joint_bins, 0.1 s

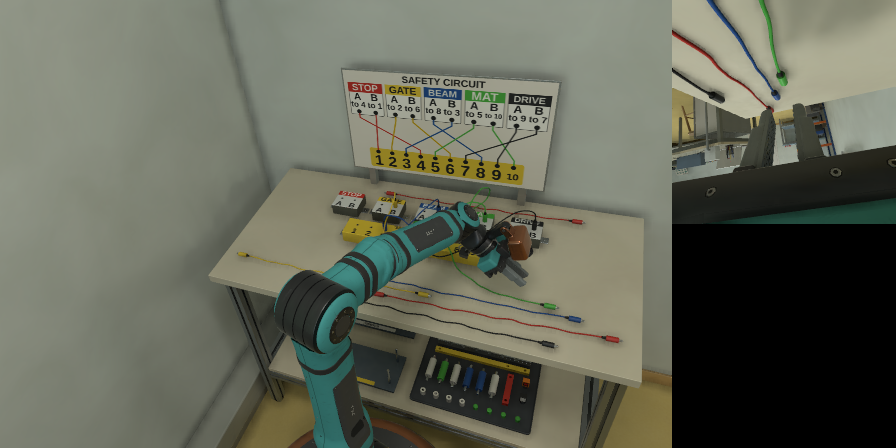R joints 15 -5 121 -54 64 101, 547 -298 91, -2 -74 -67, 100 -3 0, 20. Base. Camera -440 -353 1150, 66 38 -66, 39 -91 -14

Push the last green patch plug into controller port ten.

128 128 129 126 127 131 47 128 128 128
